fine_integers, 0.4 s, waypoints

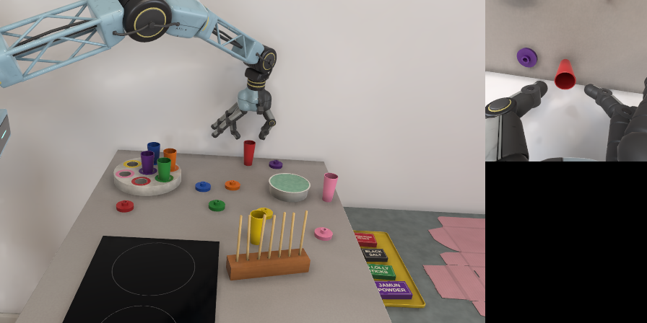R 897 348 119, 1 14 -99, -99 13 1, 64, tips 0 -45 176, 30 124 157, 0 42 178, -30 122 160. Camera 452 -1009 687, 27 86 -43, 96 -27 7
89701,34756,11863,-20036,22863,1491,6369,0,-4455,17571,3034,12432,15684,0,4244,17801,-3034,12184,15956

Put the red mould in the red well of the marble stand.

89838,34720,11152,-20004,22836,1452,5634,0,-3955,17571,3034,12440,15675,0,3744,17801,-3034,12527,15613
